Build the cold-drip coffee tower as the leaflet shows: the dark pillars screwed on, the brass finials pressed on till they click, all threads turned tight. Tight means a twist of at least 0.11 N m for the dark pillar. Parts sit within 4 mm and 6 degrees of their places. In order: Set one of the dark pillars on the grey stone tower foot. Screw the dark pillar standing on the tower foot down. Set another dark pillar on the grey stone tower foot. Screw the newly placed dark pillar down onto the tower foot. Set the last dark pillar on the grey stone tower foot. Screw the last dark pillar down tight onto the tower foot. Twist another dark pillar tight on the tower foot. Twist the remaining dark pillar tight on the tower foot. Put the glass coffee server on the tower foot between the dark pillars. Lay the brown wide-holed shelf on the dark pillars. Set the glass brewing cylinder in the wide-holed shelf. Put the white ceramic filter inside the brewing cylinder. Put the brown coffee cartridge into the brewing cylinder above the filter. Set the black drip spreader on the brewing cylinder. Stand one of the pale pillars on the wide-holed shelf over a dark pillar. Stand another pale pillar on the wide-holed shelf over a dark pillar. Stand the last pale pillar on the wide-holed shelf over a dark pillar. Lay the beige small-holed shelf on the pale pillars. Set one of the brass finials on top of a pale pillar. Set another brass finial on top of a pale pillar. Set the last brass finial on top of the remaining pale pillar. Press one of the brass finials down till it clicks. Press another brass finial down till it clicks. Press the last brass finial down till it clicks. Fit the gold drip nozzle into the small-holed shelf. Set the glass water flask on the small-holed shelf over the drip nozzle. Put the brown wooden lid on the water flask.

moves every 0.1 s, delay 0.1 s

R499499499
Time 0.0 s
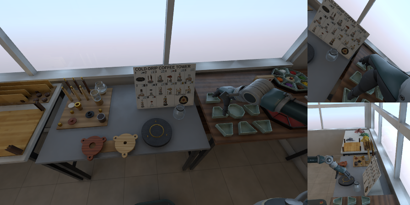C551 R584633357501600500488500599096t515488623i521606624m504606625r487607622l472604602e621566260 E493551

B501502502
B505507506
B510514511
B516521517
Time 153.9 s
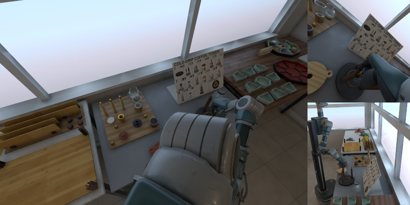C553 R585657353502600501469500595008t515529625i516559626m507545570r490542562l478540556e556627260 E439553

Rt502496500i499505500
Rt499496500
Rt495498500i505502500
Rt488502500i510499500
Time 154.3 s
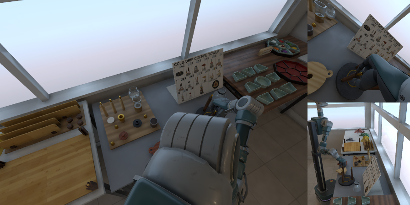C553 R585657353502600501469500595013t515526624i516563626m507545570r490542562l478540556e556627260 E439553

Rt486506500i513495500
Rt490507500i509493500
Rt499510500i502491499
Rt508513499i495487497
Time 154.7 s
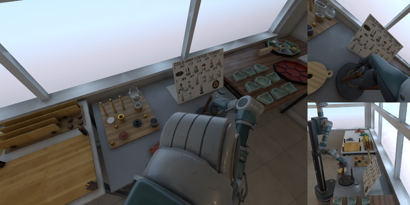C553 R585657353502600501469500595005t502531625i529558626m507545570r490542562l478540556e556627260 E439553

Rt512515498i493485495
Rt513509498i494489496
Rt513509498
Rt513510497i494490495
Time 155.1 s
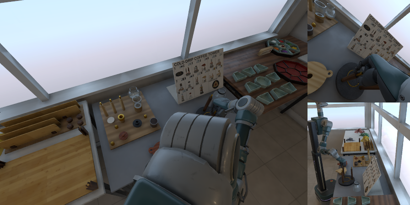C553 R585657353502600501469500595002t506533625i526554626m507545570r490542562l478540556e556627260 E439553

hold
Rt513513496i495489494
Rt512514495i495488494
Rt512515495
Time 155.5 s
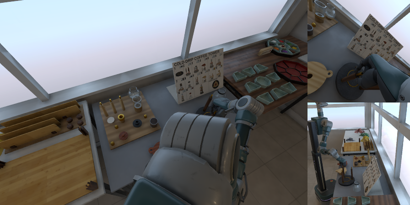C553 R585657353502600501469500595005t509531625i522557626m507545570r490542562l478540556e556627260 E439553

hold
Rt509517495i500485495
Rt504500499i498502500
Rt503497499i498505500
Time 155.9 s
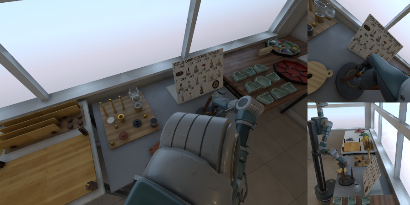C553 R585657353502600501469500595008t515529625i516559626m507545570r490542562l478540556e556627260 E439553

Rt502496500i499505500
Rt497497500i503503500
Rt490500500i508500500
Rt486505500i512496500
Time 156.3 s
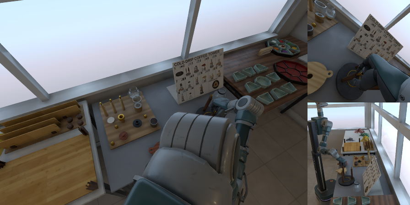C553 R585657353502600501469500595014t515525625i517563626m507545570r490542562l478540556e556627260 E439553

Rt487507500i511494500
Rt495509500i505492499
Rt505512499i498488497
Rt511514498i493485496
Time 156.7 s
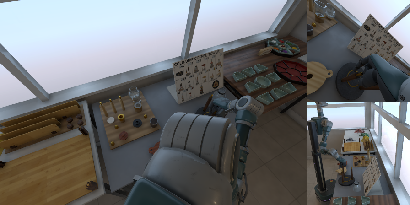C553 R585657353502600501469500595003t502533625i529556625m507545570r490542562l478540556e556627260 E439553

Rt514510499
Ri494490496
Rt513509498
Rt512510497i495490495
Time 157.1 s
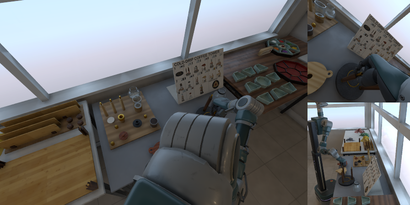C553 R585657353502600501469500595001t507534625i525554626m507545570r490542562l478540556e556627261 E439553

Rt512511496i495489495
Rt512513495i495488494
Ri496487494
Ri497486494
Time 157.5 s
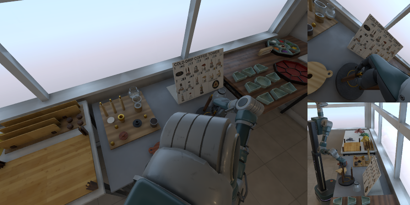C553 R585657353502600501469500595006t512530625i519558626m507545570r490542562l478540556e556627260 E439553

Rt509517495
Rt504500499i498501500
Rt502498499i499504500
Rt501496499i499505500
